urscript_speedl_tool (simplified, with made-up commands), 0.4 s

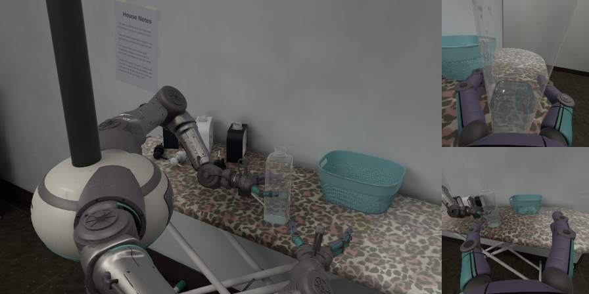R 171 480 672, 31 0 95, 95 0 -31, 83, tips 0 -50 96, 8 49 97, -8 49 97. L 134 566 973, 94 0 -33, -33 0 -94, 51, tips 0 31 96, 8 -31 97, -8 -31 97. Camera 1385, 0 42 91, 100 1 0

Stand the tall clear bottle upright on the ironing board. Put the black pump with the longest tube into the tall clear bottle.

right: speedl(in_tool([0.000, 0.000, 0.000, 0.00, 0.00, 0.00]), a=5)
right: rq_move(0)
right: set_thumb([0.000, 0.000, 0.000])
right: set_index([0.000, 0.000, 0.000])
right: set_middle([0.000, 0.000, 0.000])
left: speedl(in_tool([0.000, 0.000, 0.000, 0.00, 0.00, 0.00]), a=5)
left: rq_move(143)
left: set_thumb([0.000, 0.005, 0.004])
left: set_index([0.000, -0.004, 0.002])
left: set_middle([0.000, -0.004, 0.002])
